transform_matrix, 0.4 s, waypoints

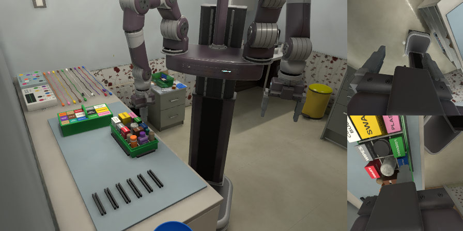R 276 -264 124, 0 0 -100, -76 65 0, 0. L 377 277 299, -1 0 -100, 0 -100 0, 94. Base. Camera 1185 134 718, -83 -24 -50, -28 96 2
right matrix: -0.646 -0.763 -0.003 0.276 -0.763 0.646 -0.004 -0.264 0.005 0.000 -1.000 0.124; gripper: 0.000
left matrix: 1.000 -0.001 -0.005 0.377 -0.001 -1.000 0.000 0.277 -0.005 0.000 -1.000 0.299; gripper: 0.094
base: 0.000 0.000 0.000

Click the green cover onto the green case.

right matrix: -0.639 -0.769 0.002 0.275 -0.769 0.639 0.000 -0.264 -0.001 -0.002 -1.000 0.100
